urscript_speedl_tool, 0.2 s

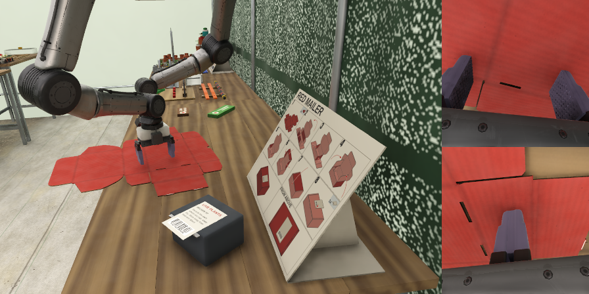R -297 441 1243, 0 100 0, -38 0 93, 0. L -231 442 992, 0 100 0, 89 0 46, 94. Base. Camera 1277, -2 39 92, 100 4 0

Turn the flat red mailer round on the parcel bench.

speedl(in_tool([-0.002, -0.003, 0.072, 0.00, 0.00, 0.00]), a=5) # right
rq_move(255) # right
speedl(in_tool([-0.004, -0.001, 0.073, 0.00, 0.00, 0.00]), a=5) # left
rq_move(1) # left
set_base([0.000, 0.000, 0.00])
